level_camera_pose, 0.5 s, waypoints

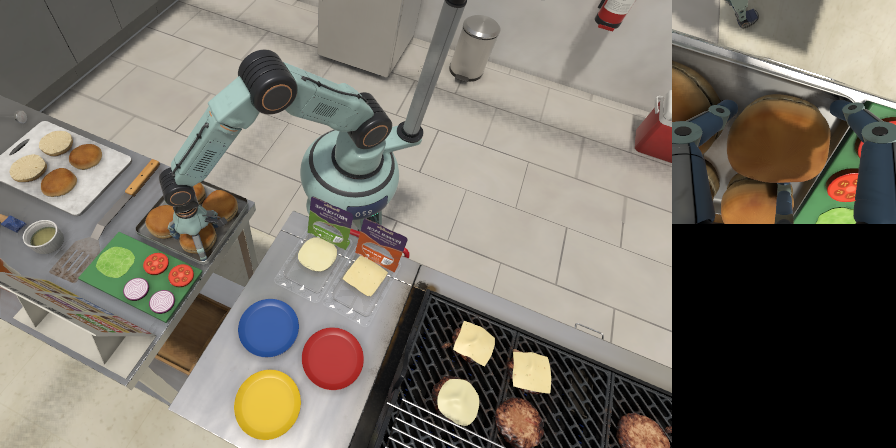R -342 1111 649, 0 100 1, -62 0 -79, 114, tips 0 -65 146, 56 33 147, -56 33 147. Base. Camera 1121, 5 84 54, 100 -5 0
R415778412500600501438500421114t500500500i500500500m500500500 B500500500

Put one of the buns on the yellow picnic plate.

R415779412500600501438500421114t500500501
